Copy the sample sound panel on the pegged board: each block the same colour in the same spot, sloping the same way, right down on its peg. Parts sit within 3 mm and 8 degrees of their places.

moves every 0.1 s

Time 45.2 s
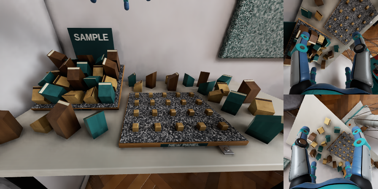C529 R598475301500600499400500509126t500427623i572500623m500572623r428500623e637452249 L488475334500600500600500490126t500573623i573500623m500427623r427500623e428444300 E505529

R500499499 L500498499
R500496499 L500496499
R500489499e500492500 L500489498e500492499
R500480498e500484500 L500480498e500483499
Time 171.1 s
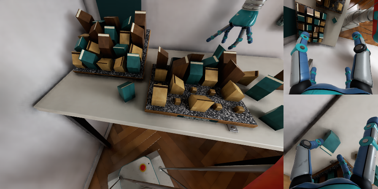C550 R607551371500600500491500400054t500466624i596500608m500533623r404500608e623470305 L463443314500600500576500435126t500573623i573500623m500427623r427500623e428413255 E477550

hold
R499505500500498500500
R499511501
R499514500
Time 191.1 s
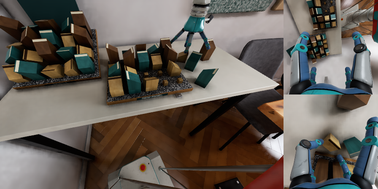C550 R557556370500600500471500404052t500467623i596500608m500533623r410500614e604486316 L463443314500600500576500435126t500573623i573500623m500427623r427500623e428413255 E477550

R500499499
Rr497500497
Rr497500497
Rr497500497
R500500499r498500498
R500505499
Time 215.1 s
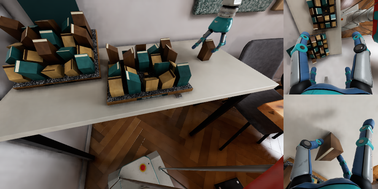C550 R589557374500600500528500404053t500467623i592500612m500533623r403500608e615483310 L463443314500600500576500435126t500573623i573500623m500427623r427500623e428413255 E477550

Rt500505500m500497501
R501499500t500506500m500496501
Rm500496500
R500500499t500505500m500494500
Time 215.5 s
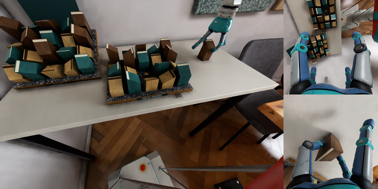C550 R589557374500600500528500404044t500472624i592500612m500530623r403500608e615483310 L463443314500600500576500435126t500573623i573500623m500427623r427500623e428413255 E477550

Rt500504499m500495499
Rt500512495i502500498m500483494r502500502
R500498499t500519491i499500501m500474487r505500504
R499495498i497500503r506500505
R491483494i496500503r506500505
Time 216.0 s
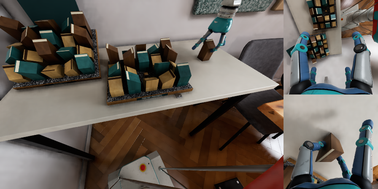C550 R588557374500600500528500404038t500475623i590500614m500527623r407500612e615482310 L463443314500600500576500435126t500573623i573500623m500427623r427500623e428413255 E477550

R481469489500501500500t500518492i496500503m500474488r505500504
R464453479t500519491i496500503m500473487r505500504
R449442470500501500500i496500503r505500504
R441443466500502500500
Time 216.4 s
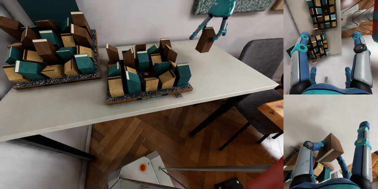C550 R574539366500600500527500404038t500475623i586500617m500527622r413500616e618474310 L463443314500600500576500435126t500573623i573500623m500427623r427500623e428413255 E477550

R438450464
R437469464500502500500
R438486465
R436495464499501500500
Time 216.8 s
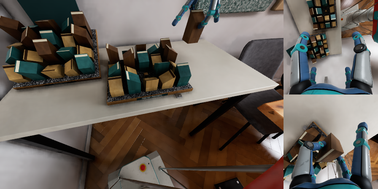C550 R547526351500600501524501403038t500475623i584500618m500527622r415500617e610472315 L463443314500600500576500435126t500573623i573500623m500427623r427500623e428413255 E477550

R437498464499502500500
R436498464e454509519
R439499466500501501500e452507516
R445504468500501501500
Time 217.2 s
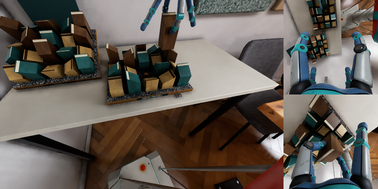C550 R520525336501600500522500403038t500475623i584500618m500527622r415500617e591476323 L463443314500600500576500435126t500573623i573500623m500427623r427500623e428413255 E477550

R454513473
R472529484500501500500
R487542493
R497539497
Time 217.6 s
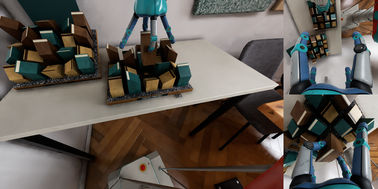C550 R507537329501600500521500402038t500475623i584500618m500527622r415500617e578484324 L463443314500600500576500435126t500573623i573500623m500427623r427500623e428413255 E477550

R500527499
R500513499
R500504499
hold
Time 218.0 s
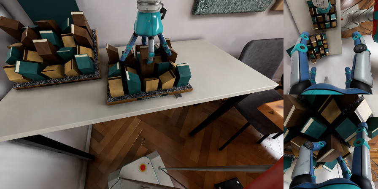C550 R506545328500600500521500402038t500475623i584500618m500527622r415500617e578488323 L463443314500600500576500435126t500573623i573500623m500427623r427500623e428413255 E477550

hold
R501499499
hold
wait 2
Ri506500495r494500495
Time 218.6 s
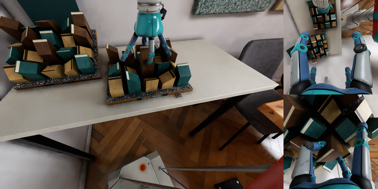C550 R506546328500600500521500402038t500475623i584500618m500527622r415500617e578489323 L463443314500600500576500435126t500573623i573500623m500427623r427500623e428413255 E477550

hold
Ri506500495r493500494
Ri506500495r490500492
Rr492500493
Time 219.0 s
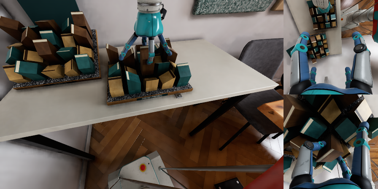C550 R506546328500600500521500402038t500475623i586500617m500527622r408500612e578489323 L463443314500600500576500435126t500573623i573500623m500427623r427500623e428413255 E477550

Ri506500495
Ri506500495
hold
hold
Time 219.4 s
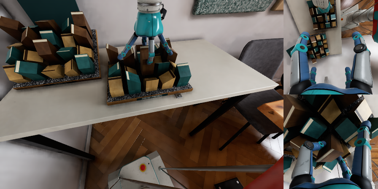C550 R506546328500600500521500402038t500475623i589500615m500527622r405500610e578489323 L463443314500600500576500435126t500573623i573500623m500427623r427500623e428413255 E477550

R499502500500501500500
R499506501
R500508500
R500508500
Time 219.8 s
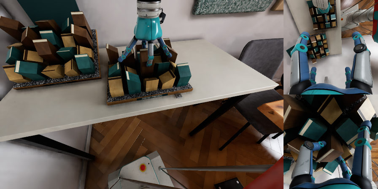C550 R506549329500600500520500402038t500475623i589500615m500527622r405500610e578490323 L463443314500600500576500435126t500573623i573500623m500427623r427500623e428413255 E477550

R500508499
R500507499
R500505499
R500504500
